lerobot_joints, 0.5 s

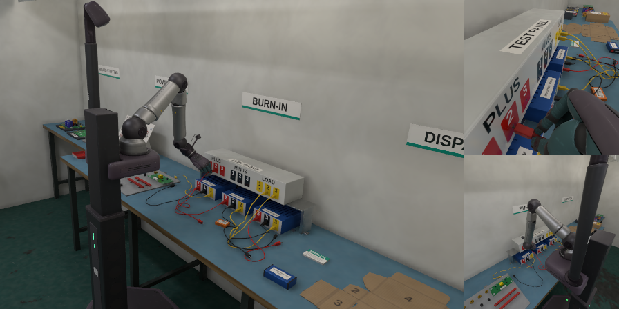R joints -13 55 8 113 81 -52 31, 530 15 169, 56 1 -83, 1 -100 0, 0, tips 13 38 124, 16 53 126, 6 44 65, -9 40 58, -21 40 53. Torso joints 856. Base. Camera -726 -1516 887, 65 70 -29, 74 -67 5
{"j1.pos": -13.1, "j2.pos": 55.0, "j3.pos": 8.0, "j4.pos": 112.8, "j5.pos": 80.6, "j6.pos": -51.7, "j7.pos": 31.0, "grip.pos": 0, "thumb_x.pos": 13.5, "thumb_y.pos": 37.6, "thumb_z.pos": 124.4, "index_x.pos": 16.3, "index_y.pos": 52.7, "index_z.pos": 126.0, "middle_x.pos": 6.4, "middle_y.pos": 44.0, "middle_z.pos": 65.4, "ring_x.pos": -9.4, "ring_y.pos": 40.4, "ring_z.pos": 57.9, "little_x.pos": -21.2, "little_y.pos": 40.0, "little_z.pos": 52.6, "t1.pos": 856.0, "forward.pos": 0.0, "left.pos": 0.0, "turn_left.pos": 0.0}

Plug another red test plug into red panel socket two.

{"j1.pos": -12.7, "j2.pos": 55.5, "j3.pos": 7.9, "j4.pos": 109.6, "j5.pos": 81.2, "j6.pos": -51.2, "j7.pos": 28.3, "grip.pos": 0, "thumb_x.pos": 17.5, "thumb_y.pos": 61.9, "thumb_z.pos": 114.3, "index_x.pos": 21.4, "index_y.pos": 27.0, "index_z.pos": 114.3, "middle_x.pos": 6.4, "middle_y.pos": 44.5, "middle_z.pos": 63.0, "ring_x.pos": -10.4, "ring_y.pos": 41.6, "ring_z.pos": 56.7, "little_x.pos": -21.2, "little_y.pos": 40.8, "little_z.pos": 51.7, "t1.pos": 856.0, "forward.pos": -0.1, "left.pos": 0.0, "turn_left.pos": 0.0}
